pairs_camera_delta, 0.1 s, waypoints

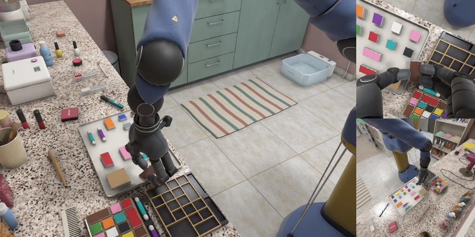R -78 147 790, -4 72 70, 75 48 -46, 19, tips 0 -22 159, 15 19 160, -15 19 160. Base. Camera 667, 0 -77 -64

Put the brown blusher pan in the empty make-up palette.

position x=+18 y=+25 z=-15 rotation rx=+0.5 ry=+10.5 rz=+8.6 grip=-15 thumb thumb_x=+0 thumb_y=+5 thumb_z=-3 index index_x=+0 index_y=-4 index_z=-2 middle middle_x=+0 middle_y=-4 middle_z=-2 | base forward=+0 left=+1 turn_left=+0.0
